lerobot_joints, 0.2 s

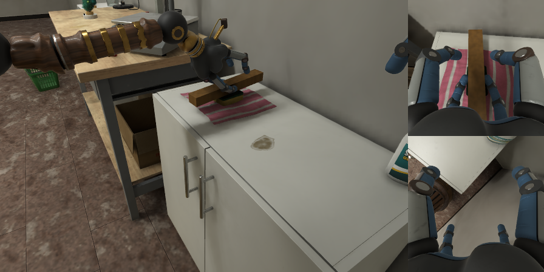R joints 39 56 -60 87 51 -111 122, 765 -277 295, 1 2 -100, -3 -100 -2, 195, tips 0 -110 179, 109 0 179, 0 109 179, -109 0 179. L joints 45 18 -49 84 4 -47 147, 852 334 88, 76 6 -65, 52 -67 54, 77, tips 0 57 179, 57 0 179, 1 -39 183, -41 1 184. Torso joints 508. Camera 354 -333 414, 41 71 -57, 86 -50 0
{"right_j1.pos": 38.8, "right_j2.pos": 55.6, "right_j3.pos": -60.1, "right_j4.pos": 86.6, "right_j5.pos": 50.8, "right_j6.pos": -110.8, "right_j7.pos": 122.1, "right_grip.pos": 100, "right_thumb_x.pos": 0.0, "right_thumb_y.pos": -109.6, "right_thumb_z.pos": 178.9, "right_index_x.pos": 109.4, "right_index_y.pos": 0.0, "right_index_z.pos": 179.0, "right_middle_x.pos": 0.0, "right_middle_y.pos": 109.4, "right_middle_z.pos": 179.0, "right_ring_x.pos": -109.4, "right_ring_y.pos": 0.0, "right_ring_z.pos": 179.0, "left_j1.pos": 44.9, "left_j2.pos": 17.9, "left_j3.pos": -48.7, "left_j4.pos": 84.5, "left_j5.pos": 4.5, "left_j6.pos": -47.1, "left_j7.pos": 146.8, "left_grip.pos": 39, "left_thumb_x.pos": 0.0, "left_thumb_y.pos": 57.0, "left_thumb_z.pos": 179.3, "left_index_x.pos": 56.8, "left_index_y.pos": 0.0, "left_index_z.pos": 179.0, "left_middle_x.pos": 1.0, "left_middle_y.pos": -39.3, "left_middle_z.pos": 183.5, "left_ring_x.pos": -41.4, "left_ring_y.pos": 1.4, "left_ring_z.pos": 184.4, "t1.pos": 507.9}

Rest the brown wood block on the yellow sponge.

{"right_j1.pos": 38.9, "right_j2.pos": 55.6, "right_j3.pos": -60.1, "right_j4.pos": 86.6, "right_j5.pos": 50.8, "right_j6.pos": -110.8, "right_j7.pos": 122.1, "right_grip.pos": 100, "right_thumb_x.pos": 0.0, "right_thumb_y.pos": -109.6, "right_thumb_z.pos": 178.9, "right_index_x.pos": 109.4, "right_index_y.pos": 0.0, "right_index_z.pos": 179.0, "right_middle_x.pos": 0.0, "right_middle_y.pos": 109.4, "right_middle_z.pos": 179.0, "right_ring_x.pos": -109.4, "right_ring_y.pos": 0.0, "right_ring_z.pos": 179.0, "left_j1.pos": 44.8, "left_j2.pos": 17.7, "left_j3.pos": -48.5, "left_j4.pos": 83.9, "left_j5.pos": 4.2, "left_j6.pos": -46.4, "left_j7.pos": 146.8, "left_grip.pos": 32, "left_thumb_x.pos": 0.0, "left_thumb_y.pos": 57.2, "left_thumb_z.pos": 179.3, "left_index_x.pos": 56.6, "left_index_y.pos": 0.0, "left_index_z.pos": 179.2, "left_middle_x.pos": -2.0, "left_middle_y.pos": -33.1, "left_middle_z.pos": 181.5, "left_ring_x.pos": -34.7, "left_ring_y.pos": -0.9, "left_ring_z.pos": 182.8, "t1.pos": 508.0}
